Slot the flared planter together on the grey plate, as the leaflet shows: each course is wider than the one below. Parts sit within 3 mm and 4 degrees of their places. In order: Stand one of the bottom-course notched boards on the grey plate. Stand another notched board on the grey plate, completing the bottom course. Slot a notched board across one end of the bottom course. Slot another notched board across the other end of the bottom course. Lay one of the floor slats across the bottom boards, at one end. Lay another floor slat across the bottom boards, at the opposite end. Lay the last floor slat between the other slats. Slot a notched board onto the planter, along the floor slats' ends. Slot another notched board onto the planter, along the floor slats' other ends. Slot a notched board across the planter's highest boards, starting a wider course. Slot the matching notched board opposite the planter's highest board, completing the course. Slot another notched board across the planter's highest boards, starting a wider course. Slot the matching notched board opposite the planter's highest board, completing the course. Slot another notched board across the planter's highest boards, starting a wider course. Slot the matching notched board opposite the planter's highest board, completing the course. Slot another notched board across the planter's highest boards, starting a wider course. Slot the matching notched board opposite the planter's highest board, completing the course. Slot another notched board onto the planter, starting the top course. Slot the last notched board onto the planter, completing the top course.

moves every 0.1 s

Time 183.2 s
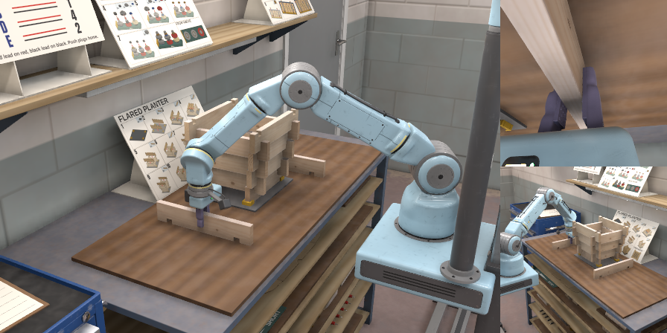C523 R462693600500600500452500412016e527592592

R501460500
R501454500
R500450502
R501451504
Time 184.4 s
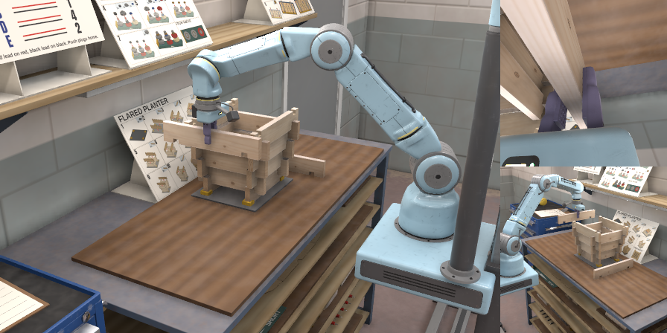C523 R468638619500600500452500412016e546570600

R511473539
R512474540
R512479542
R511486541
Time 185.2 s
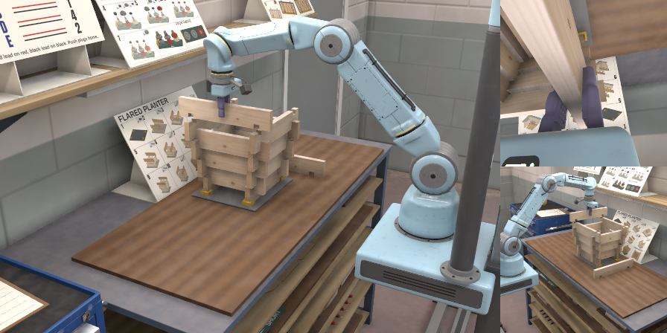C523 R475630645500600500452500412016e550569611

hold
hold
R500503500
R499506500
R499510499
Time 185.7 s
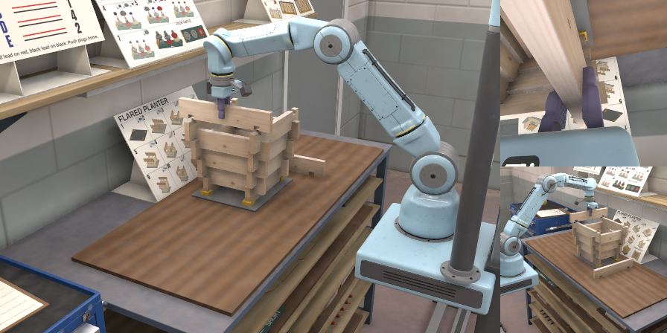C523 R475631645500600500452500412016e549569611

R500512499
R500511500
R500510500
R500510500
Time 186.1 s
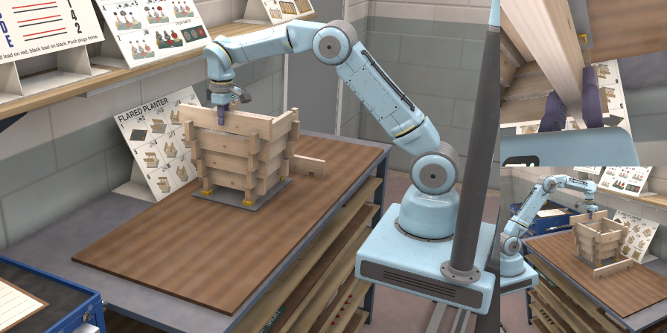C523 R475636645500600500452500412016e549570612

R500509500
R500505500
hold
hold
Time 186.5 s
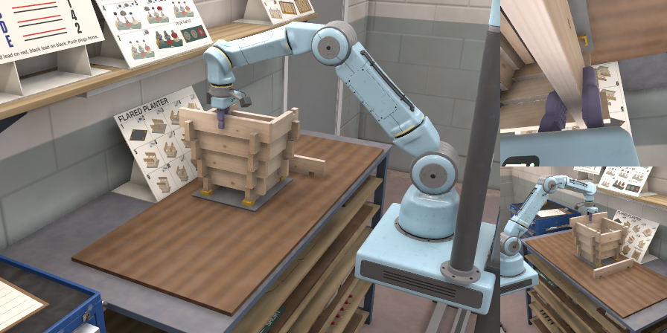C523 R475639645500600500452500412016e548570612

R500501500500500500511
hold
hold
hold
R500498499
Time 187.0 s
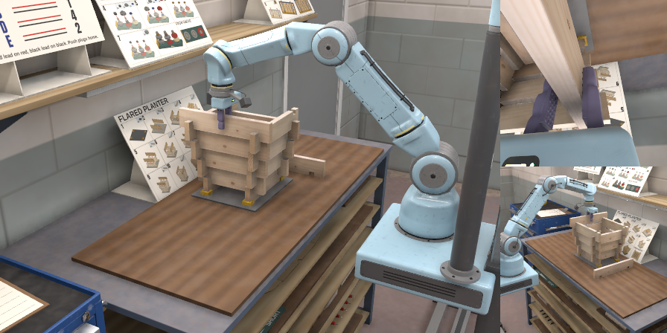C523 R475639645500600500452500412027e548570612

R499495498
R499488498
R500479499
R501469501
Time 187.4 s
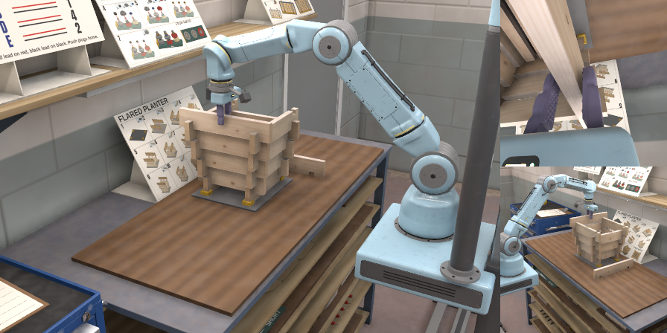C523 R475634644500600500452500412027e549569611

R502460502
R508469509
R519492521
R527511530
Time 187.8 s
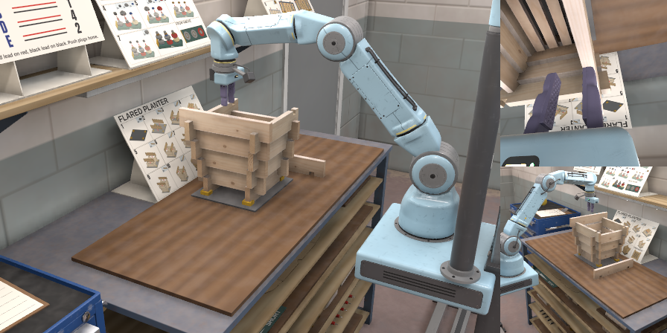C523 R479622649500600501452500412027e553567612

R529521531
R528524529
R527525529
R528525530e508498510
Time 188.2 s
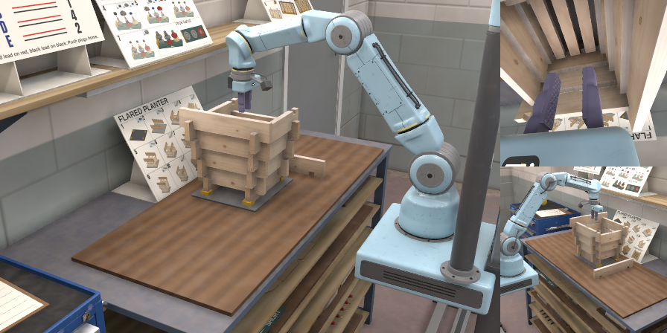C523 R491632662500600500452500412027e558564618

R528525530
R525522526
R519517520
R511511512
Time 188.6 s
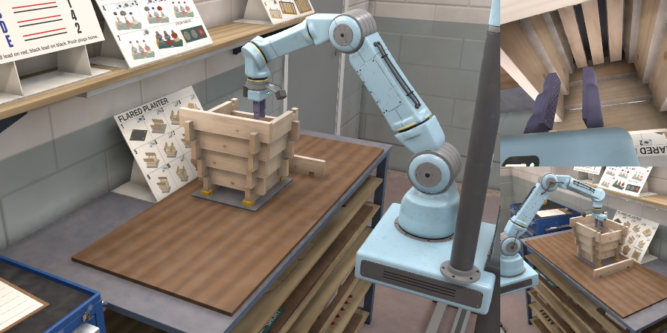C523 R502642673500600500452500412027e561564622

R505504506
hold
hold
hold
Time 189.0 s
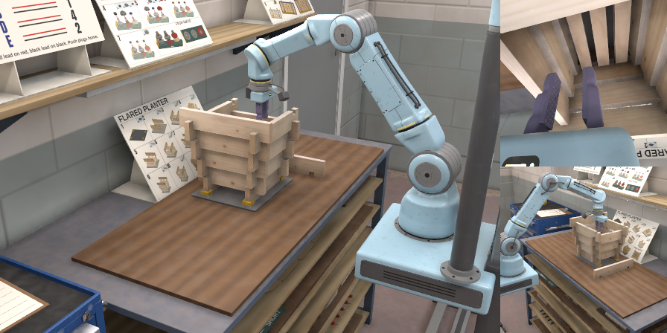C523 R503643674500600500452500412027e561565623

B500496500
B500487500
B500474500
B500462500
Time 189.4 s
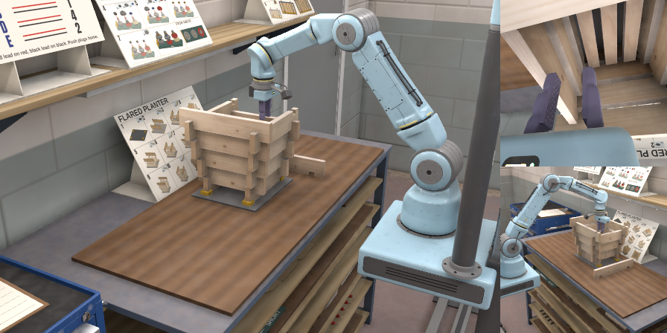C523 R506643681500600500452500412027e564565628

B500451500
B500443500
B500439500
B500440500
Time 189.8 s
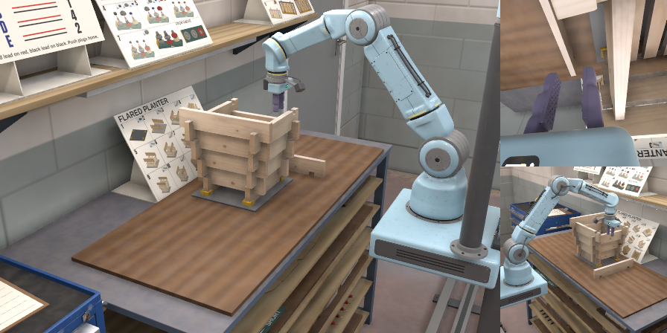C523 R519643703500600500452500412027e575565648

B501444501
B501449501
R499501500 B500459500
B499470500
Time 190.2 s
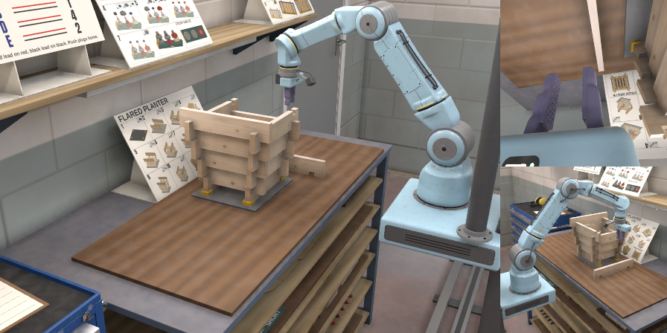C523 R528643721500600500452500412027e586565668

B500484500
hold
hold
hold
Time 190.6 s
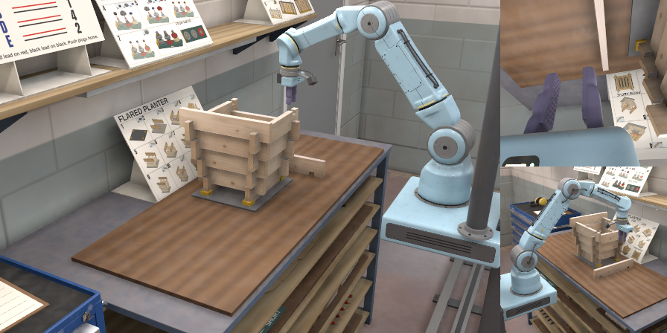C523 R529643722500600500452500412027e588565671

hold
hold
hold
R500513500
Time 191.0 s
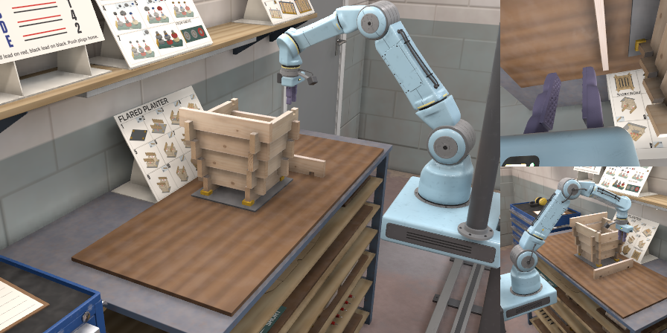C523 R529643722500600500452500412027e588565671

R500528501
R500542501
R501549500
R501553500
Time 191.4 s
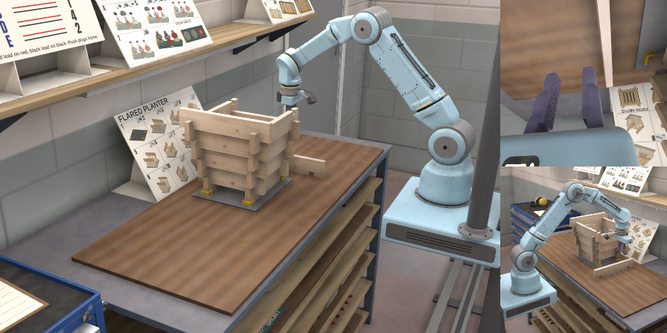C523 R529662723500600500452500412027e583569674

R501550501
R501541501
R501530500
R500516500
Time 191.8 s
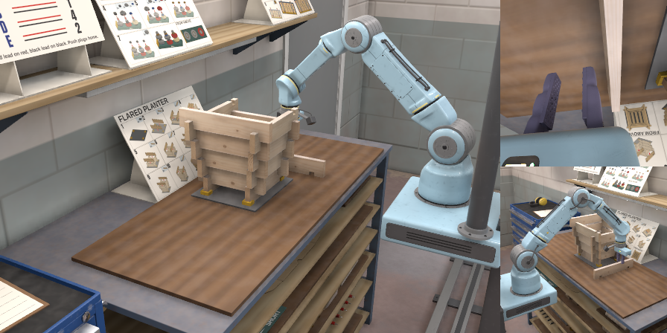C523 R530678723500600500452500412027e578576679

hold
hold
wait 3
R500500499
hold
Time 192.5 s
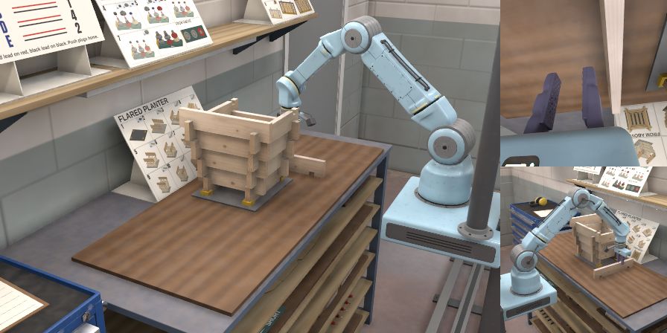C523 R530679723500600500452500412027e578577679

hold
hold
R492503485
R484507472
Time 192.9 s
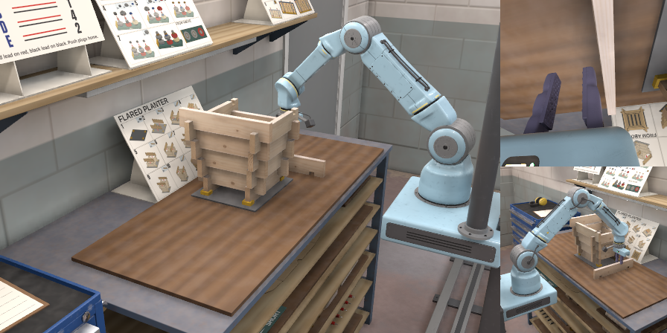C523 R527680718500600500452500412027e577576678

R484511472
R491514483
R496519493
R498524497
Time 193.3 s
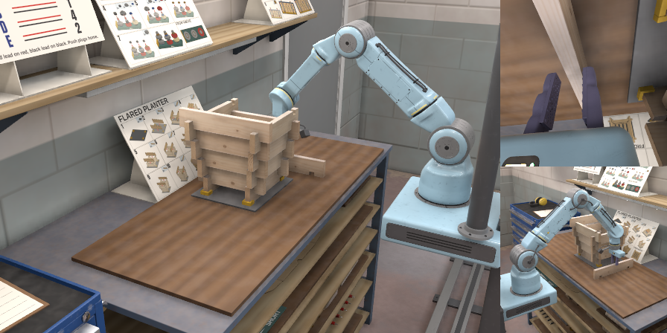C523 R524687712500600500452500412027e572579675

R500524500
R501520501
R501514502
R501507502
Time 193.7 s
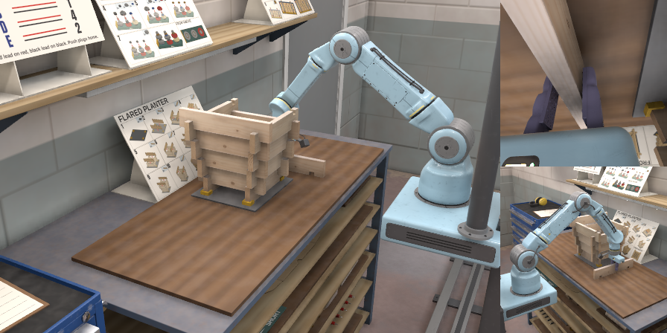C523 R524694712500600500452500412027e569584677

R500502501
hold
R500500500500500500473
hold
hold
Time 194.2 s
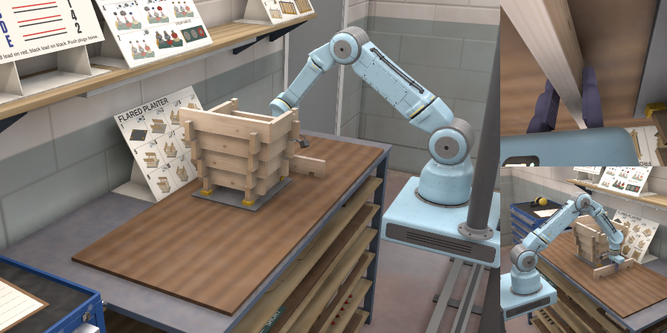C523 R524695713500600500452500412021e569584677

hold
hold
hold
hold
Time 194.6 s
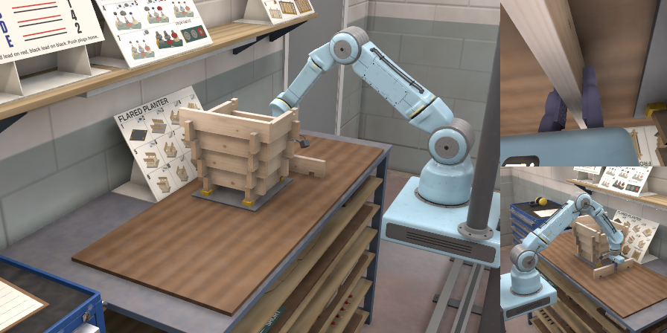C523 R524695713500600500452500412016e569584677

hold
R500488500
R500474500
R500460500
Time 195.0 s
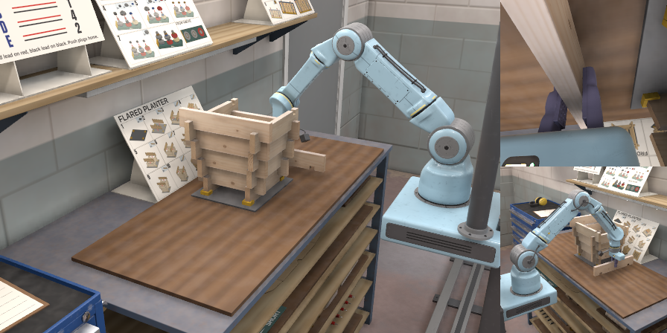C523 R524687713500600500452500412016e571581676

R500453500
R500450500
R500449500
R500449500
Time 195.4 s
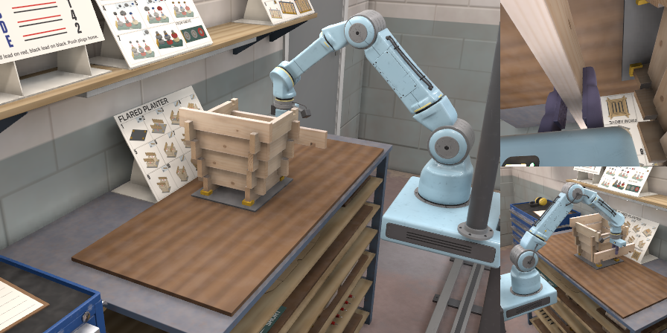C523 R524665713500600500452500412016e579571671

R500450500
R499450499
R497450498
R494450495
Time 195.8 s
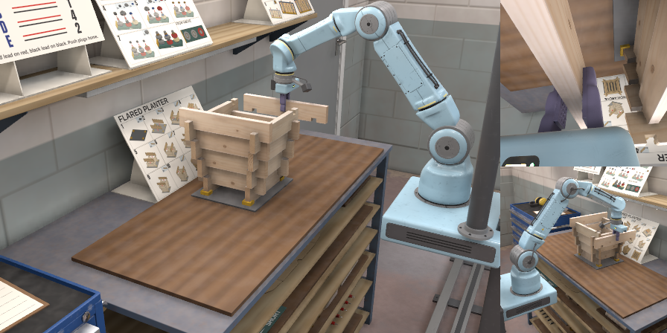C523 R523643712500600500452500412016e585564667

R489453492
R481459485
R474468479
R467480473
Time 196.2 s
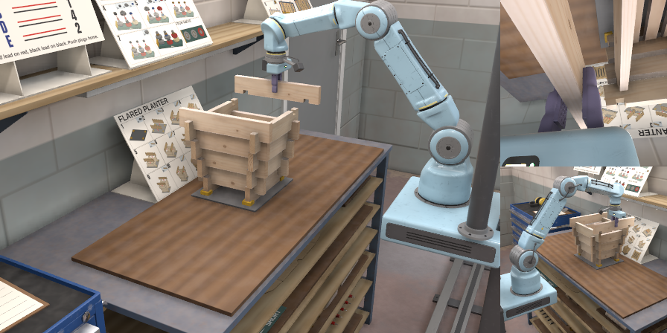C523 R514627705500600500452500412016e585564663

R464491471
R472504478
R483513487
R494510495
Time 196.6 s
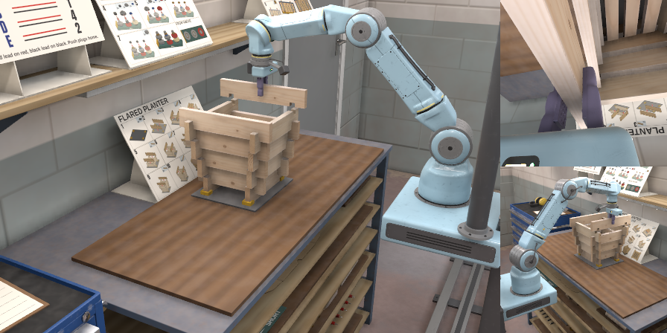C523 R504629697500600500452500412016e577568660

hold
hold
R500500500
hold
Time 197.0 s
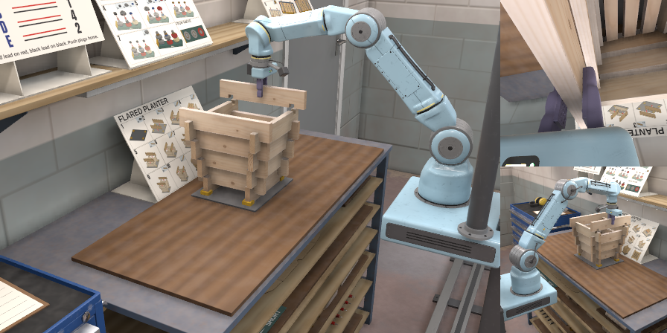C523 R504630696500600500452500412016e577568660

hold
R500503500
R500507500
R499510500
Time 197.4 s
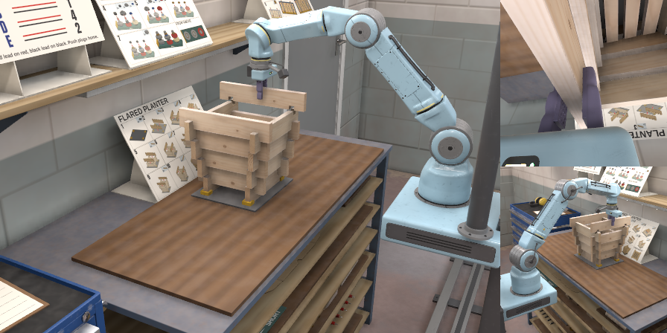C523 R503632696500600500452500412016e577569660

R500512500
R500512500
R500510500
R500509500
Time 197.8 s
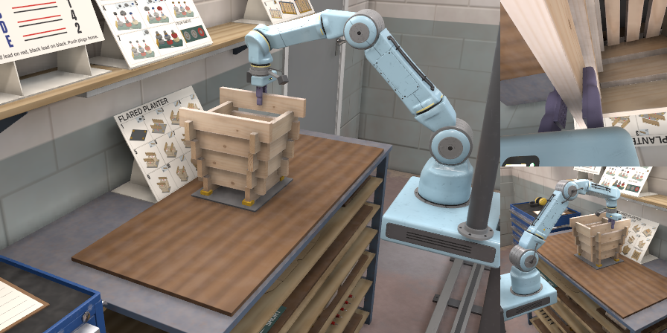C523 R503636696500600500452500412016e576569661

R500509500
R500506500
hold
hold
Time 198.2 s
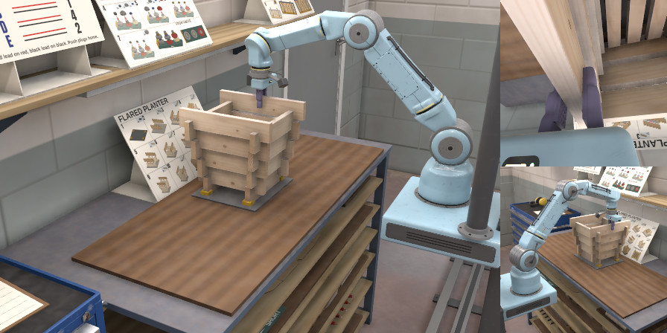C523 R503638696500600500452500412016e575570661

R500501500500500500511
hold
hold
hold
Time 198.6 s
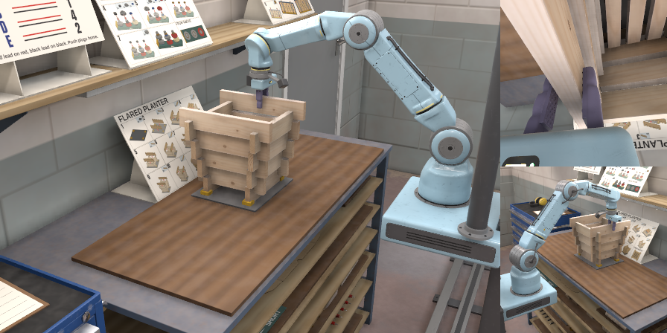C523 R503639696500600500452500412027e575570661

R500498500
R499495498
R499487498500500500513
R499477499
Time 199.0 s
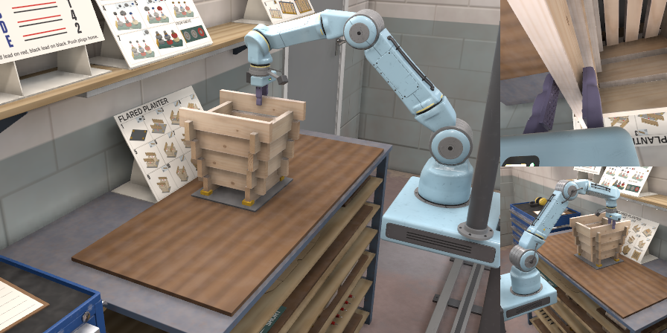C523 R503635696500600500452500412031e576569660

R501467499
R504457498
R514460493
R530473486
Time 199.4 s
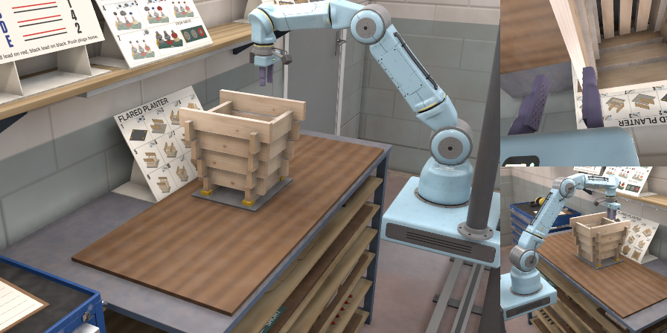C523 R507618694500600500452500412040e580566659

R536487482
R531494484
R519499490
R509500496
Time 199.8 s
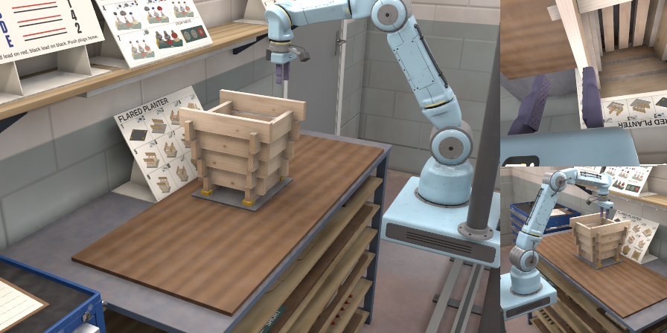C523 R519616688500600500452500412040e592556653

hold
hold
hold
hold
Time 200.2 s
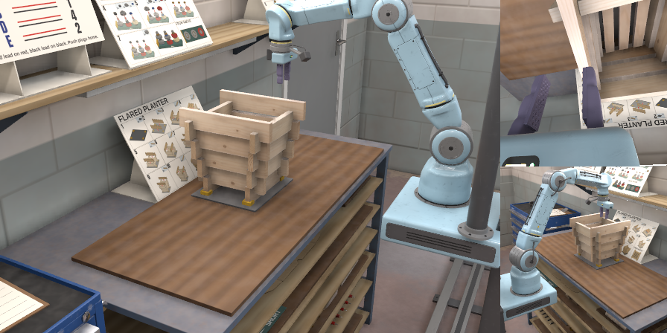C523 R519616688500600500452500412040e593556653

hold
hold
hold
hold
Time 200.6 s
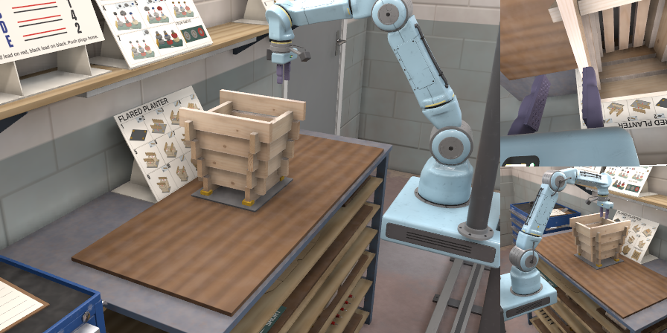C523 R519616688500600500452500412040e593556653

hold
hold
hold
hold
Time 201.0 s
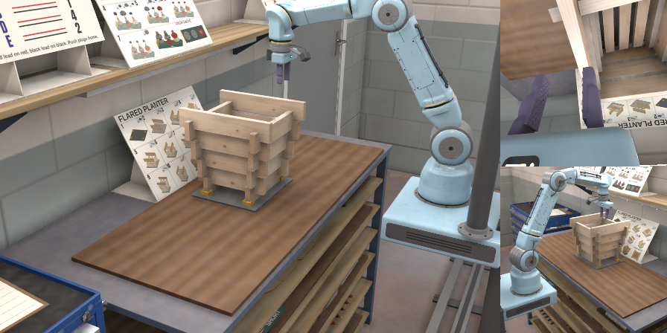C523 R519616688500600500452500412040e593556653

done
